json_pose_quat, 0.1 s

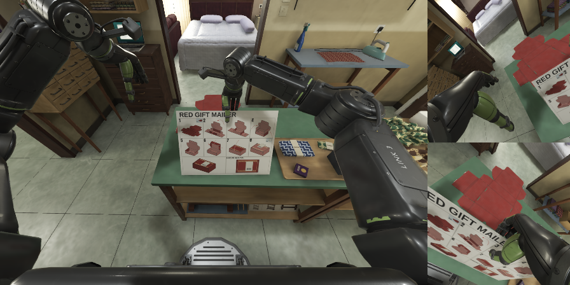R 574 -51 1042, -34 0 -94, 94 1 -34, 42, tips 15 19 124, 21 75 125, 4 75 125, -12 76 122, -28 78 109. L 538 245 1186, 0 0 -100, -100 0 0, 96, tips 15 12 123, 21 -106 124, 4 -106 125, -13 -107 122, -28 -104 102. Base. Head 0 49. Camera 103 2 1420, 66 0 -75, 0 -100 0
{"right": {"position": [0.574, -0.051, 1.042], "rotation": [0.122, -0.692, -0.701, 0.121], "gripper": 0.042, "thumb": [0.015, 0.019, 0.124], "index": [0.021, 0.075, 0.125], "middle": [0.004, 0.075, 0.125], "ring": [-0.012, 0.076, 0.122], "little": [-0.028, 0.078, 0.109]}, "left": {"position": [0.538, 0.245, 1.186], "rotation": [0.001, 0.707, -0.707, 0.000], "gripper": 0.096, "thumb": [0.015, 0.012, 0.123], "index": [0.021, -0.106, 0.124], "middle": [0.004, -0.106, 0.125], "ring": [-0.013, -0.107, 0.122], "little": [-0.028, -0.104, 0.102]}, "base": [0.000, 0.000, 0.000], "head": [0.001, 0.852]}

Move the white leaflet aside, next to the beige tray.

{"right": {"gripper": 0.035, "thumb": [0.015, 0.024, 0.124], "index": [0.021, 0.070, 0.125], "middle": [0.004, 0.070, 0.125], "ring": [-0.012, 0.071, 0.122], "little": [-0.028, 0.073, 0.109]}, "left": {"position": [0.537, 0.245, 1.186]}}
